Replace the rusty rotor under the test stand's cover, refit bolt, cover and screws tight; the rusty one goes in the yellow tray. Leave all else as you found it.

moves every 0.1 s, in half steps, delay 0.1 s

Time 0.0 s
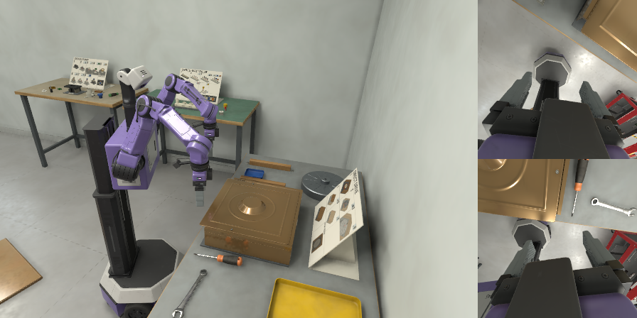C528 R467679499500600500505500400094e410609558 L467683605500600500505500400094e415612669

hold
R500494500 L500494500
R500482500e500482500 L500482500e500482500
R500464500e500464500 L500464500e500464500
R500446500e500448500 L500446500e500448500
R499432501e497442500 L499432501e497440500
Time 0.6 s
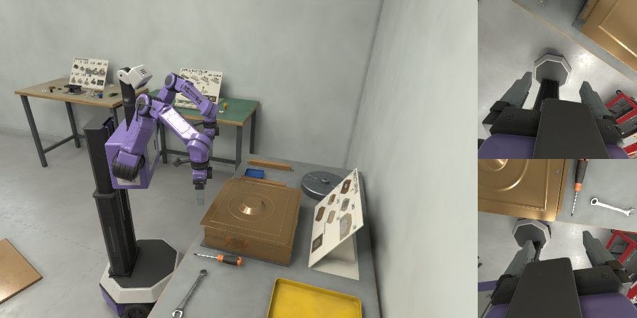C528 R467677499500600500505500400094e410607558 L468680605500600500505500400094e415610669

R499432501e496440498 L500432500e497440500
R500434500e497440500 L500434500e497440500
R500442500e500442500 L500442500e500442500
R500442500e500442500 L500442500e500442500
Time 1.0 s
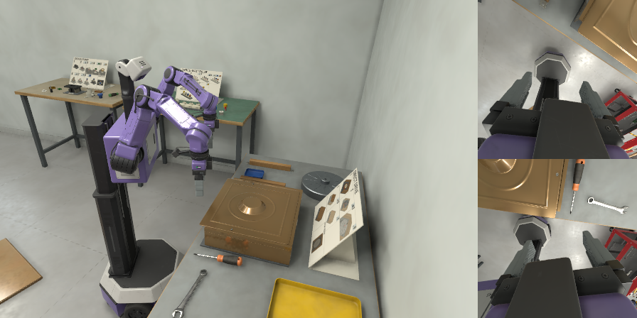C528 R467667499500600500505500400094e409597558 L468670605500600500505500400094e415601669

R500448500e503444500 L500448500e501444501
R500460500e504448502 L500460500e503448500
Le503466500
hold
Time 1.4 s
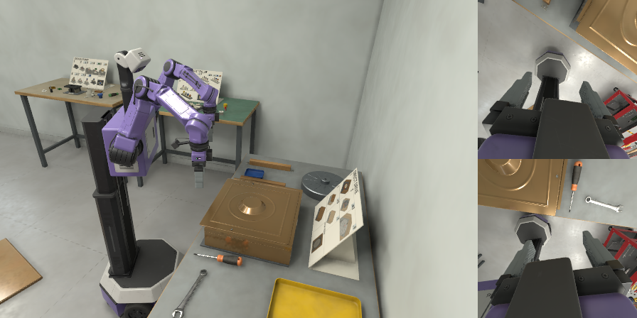C528 R467658499500600500505500400094e409588558 L468662605500600500505500400094e415592669

hold
L500498500
hold
hold
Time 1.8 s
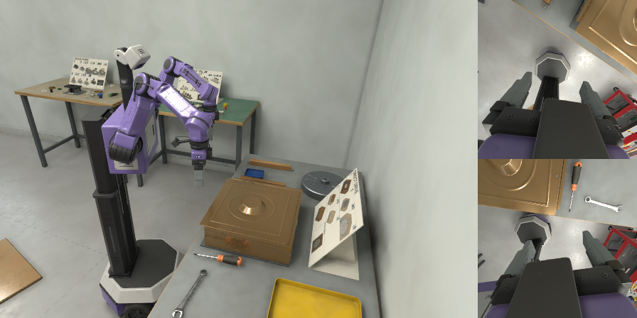C528 R467657499500600500505500400094e410586558 L468661605500600500505500400094e415590669

hold
Re485490484
Re474482469
hold
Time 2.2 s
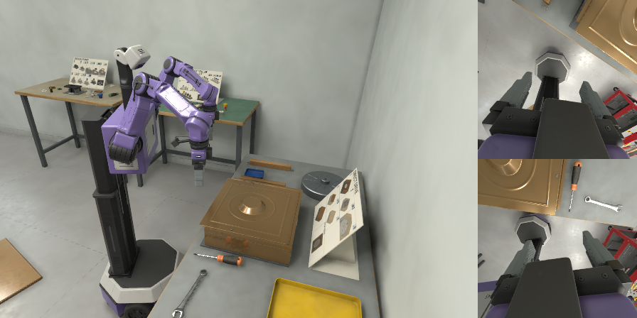C528 R467657499500600500505500400094e408585556 L468661605500600500505500400094e415590669

hold
hold
hold
hold
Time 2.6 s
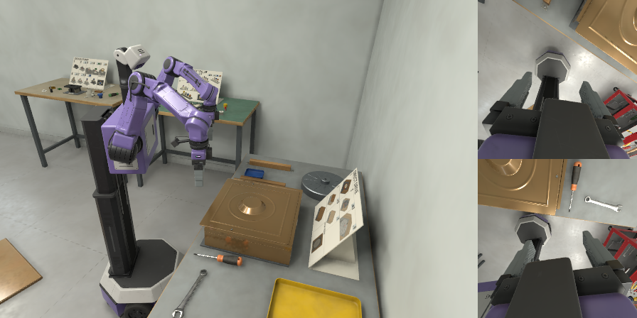C528 R467657499500600500505500400094e407584554 L467660605500600500505500400094e415590669

hold
hold
hold
B498500494
B496500483
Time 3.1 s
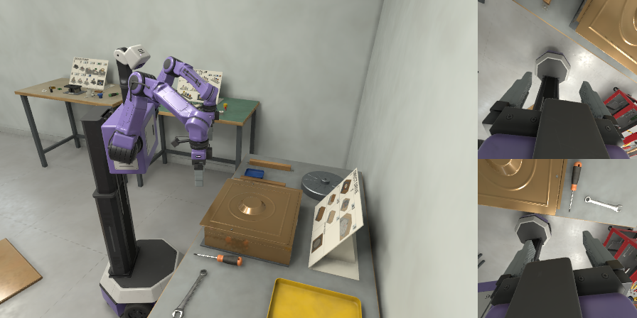C528 R467657499500600500505500400094e407584554 L467660605500600500505500400094e415590669

B493500469
R494498497 L496498496 B490500457
R495500494 B487501447
B484501438
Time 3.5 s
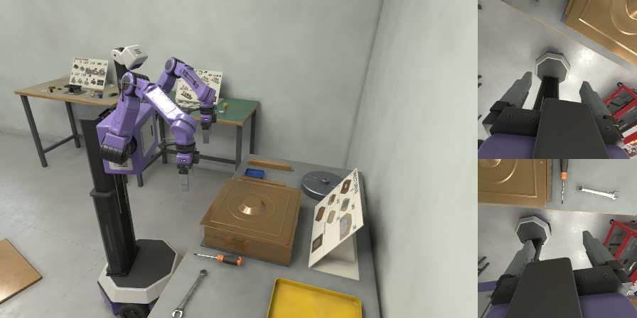C528 R450657487500600500493500400094e396584549 L463661592500600500493500400094e419590662

R496498498 B483501431
B482501426
R497498500 L500500500 B481501423
B480501422
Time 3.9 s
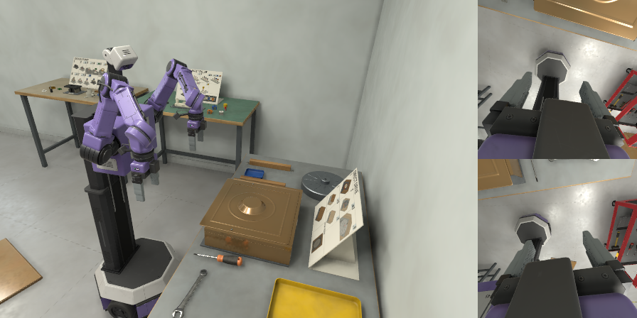C528 R420657473500600500474500403094e382584544 L453660574500600500475500403094e422590652

B481501423
B482501426
B483501431
L501500501 B485501439
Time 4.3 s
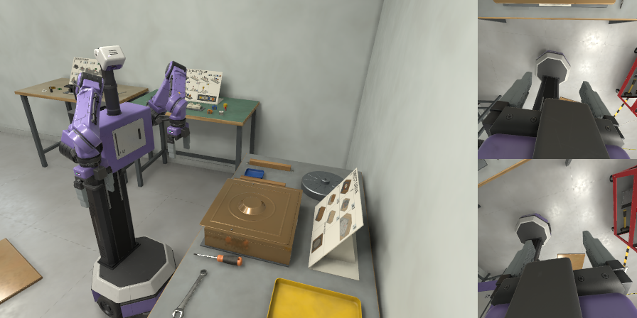C528 R382657463500600500454500411094e360584542 L436660554500600500454500411094e424590638

R503500503 B487501448
B490501459
R504500502 L503500503 B492500471
B495500483
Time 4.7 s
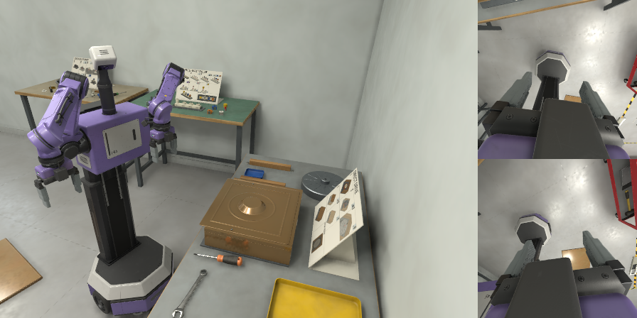C528 R356657462500600500441500419094e345584543 L423660544500600500441500419094e423590627

R507500502 L506500503 B500500495
B510500503
B522500510
B534501514
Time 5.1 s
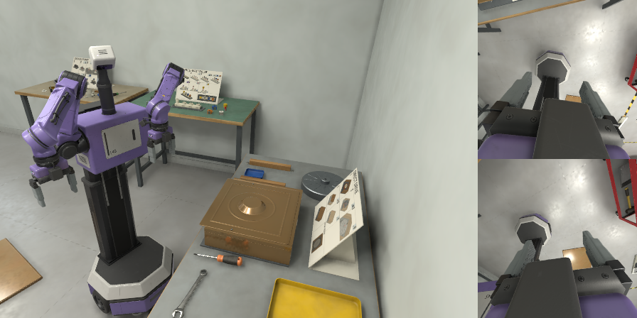C528 R357657461501600500440500420094e347584541 L425660542500600500441500420094e426590624

B545501519
B554501521
R506500497 B561502523
B564502526
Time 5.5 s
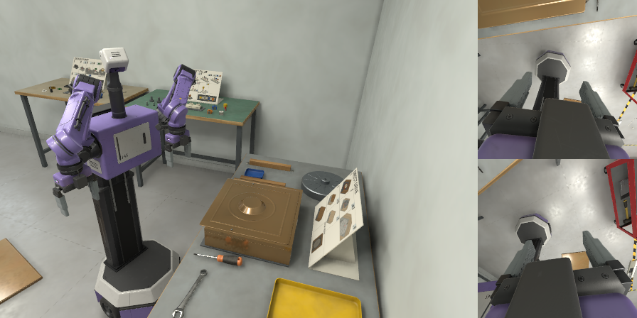C528 R381657450500600500445500417094e362584532 L445660535500600500445500417094e438590619

B565502525
B563502524
B558501522
B551501519
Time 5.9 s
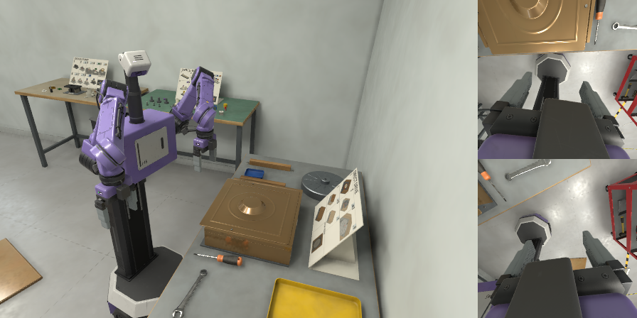C528 R417657438500600500452500413094e390584519 L473661528500600500452500412094e459590611

B542501517
B530501513
B517500506
hold
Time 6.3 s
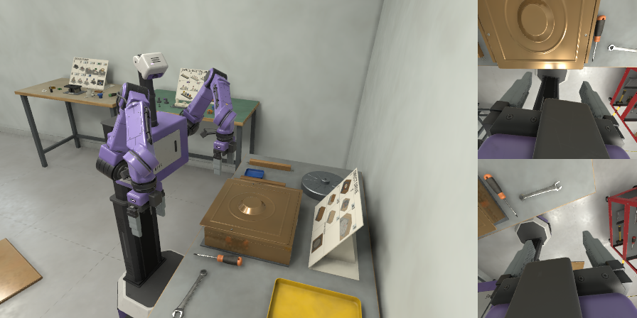C528 R438658432499600500455500410094e410584511 L490661525499600500456500410094e474590606

hold
R491498502
hold
hold
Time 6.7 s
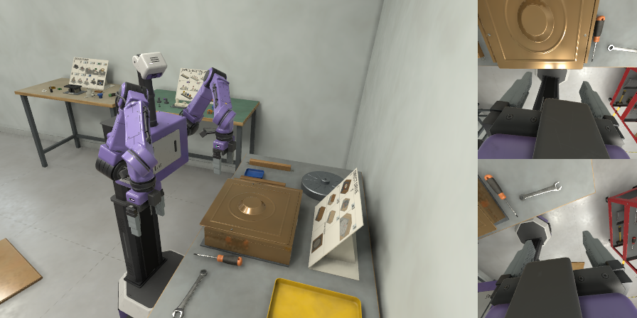C528 R436657432500600500455500411094e411584510 L489660525500600500456500410094e475590606

hold
hold
hold
hold
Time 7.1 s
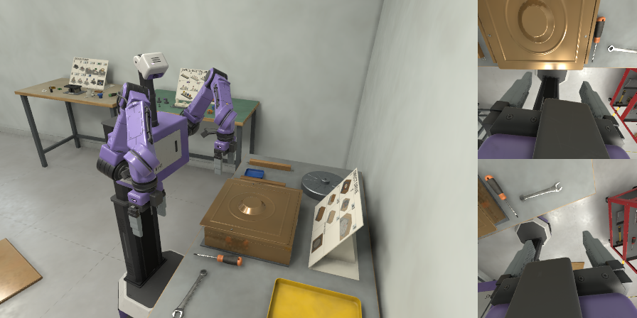C528 R437657432500600500455500410094e411584510 L489660525500600500456500410094e475590606

hold
hold
hold
R501506504501500501500
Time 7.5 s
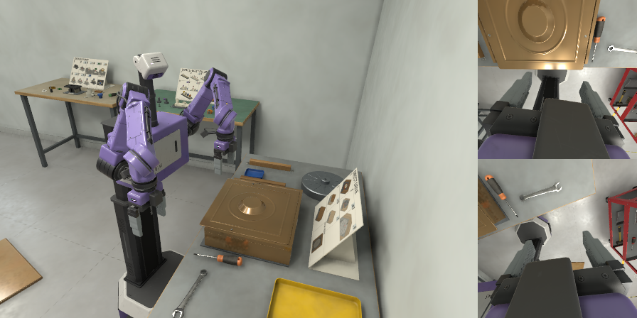C528 R437657432500600500456500410094e411584510 L490660525500600500456500410094e475590606

R504516513507498505500
R509530524512496510500e504502483
R514544536519494515500e505502473
R519558550525492521500e506504465
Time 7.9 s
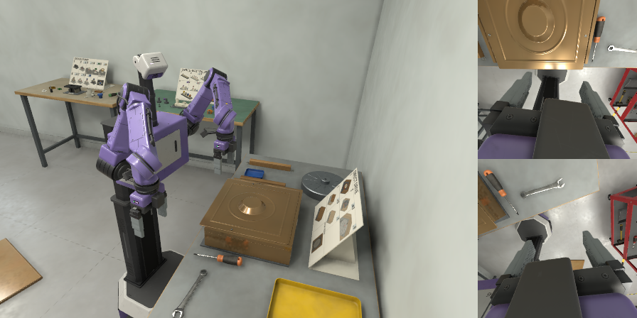C528 R438660435497600504457502410094e412584509 L489660525500600500456500410094e475590606

R520568563531490525500e509508457
R521576579536486530500e511510447
R519578591538482536500e513514440
R518578603538480538500e513518434
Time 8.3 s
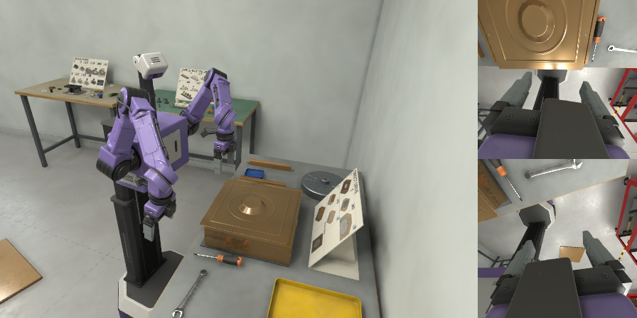C528 R441671445482596520461511409094e413585503 L489660525500600500456500410094e475590606

R515572611538476541500e513522428
R513564615536470543500e512528421
R511550615534466542500e511532417
R511536612528462539500e508538414
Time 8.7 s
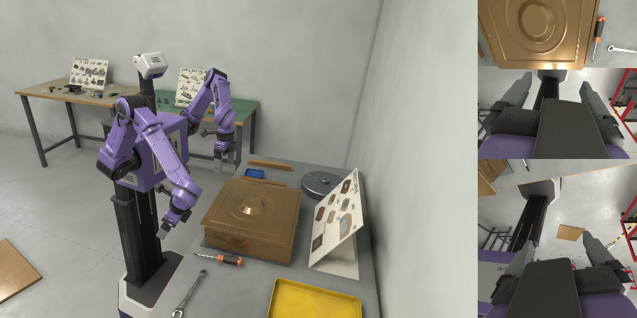C528 R443682462457584533470522407094e416588492 L490660525500600500456500410094e475590606

R512522605521458535500e505542411
R516510594516456526500e501548409
R521500582511454517500e498554409
R525496569505456506500e494560408
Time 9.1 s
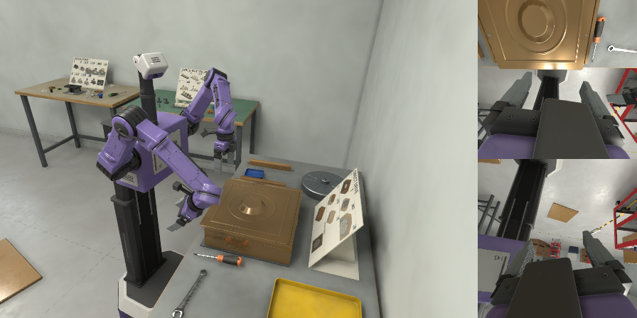C528 R445686479435570530487528405094e417595479 L490660525500600500456500410094e475590606

R527494559502460496500e490568406
R530498551499468484500e486578405
R532502544500476476500e479590403
R534504534500486467500e471598407
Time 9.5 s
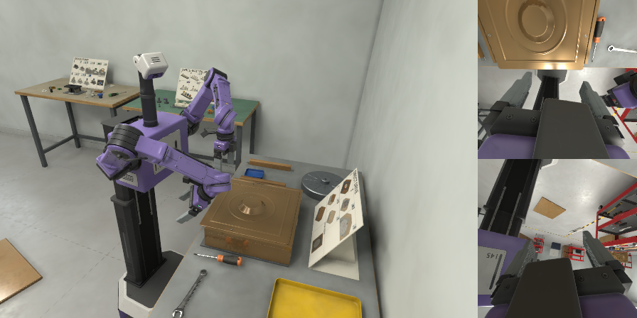C528 R449686488431571515508529405094e416604465 L490660525500600500456500410094e475590606

R537504523502496460500e461604411
R538500509500506456500e453604419
R540494493499518452500e445602428
R538488476496526452500e435596438
